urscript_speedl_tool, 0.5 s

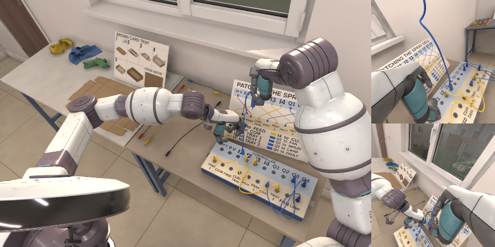R 131 571 529, -25 97 1, 6 1 100, 0, tips 24 45 134, 28 65 136, 9 56 78. L 69 880 594, 11 97 -22, -89 0 -46, 19, tips 24 -30 133, 26 -86 135, 9 -54 92. Base. Camera 1084, -11 78 62, 99 14 0

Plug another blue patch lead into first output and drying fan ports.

speedl(in_tool([0.000, 0.000, 0.000, 0.00, 0.00, 0.00]), a=5) # right
rq_move(255) # right
set_thumb([0.000, 0.000, 0.000]) # right
set_index([0.000, 0.000, 0.000]) # right
set_middle([0.000, 0.000, 0.000]) # right
speedl(in_tool([-0.001, -0.004, 0.034, 0.00, 0.00, 0.00]), a=5) # left
rq_move(214) # left
set_thumb([0.000, 0.000, 0.000]) # left
set_index([0.000, 0.000, 0.000]) # left
set_middle([0.000, 0.000, 0.000]) # left
set_base([0.000, 0.000, 0.000])
